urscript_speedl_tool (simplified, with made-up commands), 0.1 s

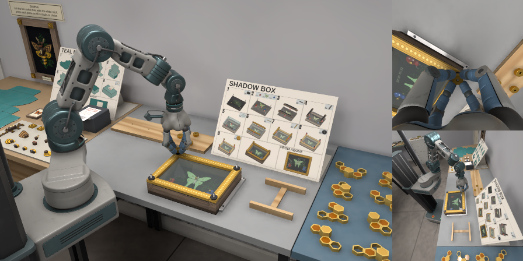R -99 765 1258, 0 100 0, 68 0 74, 18, tips 0 -19 157, 19 0 157, 0 19 157, -19 0 157. Base. Camera 846, -2 48 88, 100 4 0

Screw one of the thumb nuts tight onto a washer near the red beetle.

speedl(in_tool([0.004, 0.000, 0.000, -0.01, -0.01, 2.22]), a=5)
rq_move(249)
set_thumb([0.000, 0.000, 0.000])
set_index([0.000, 0.000, 0.000])
set_middle([0.000, 0.000, 0.000])
set_ring([0.000, 0.000, 0.000])
set_base([0.000, 0.000, 0.00])
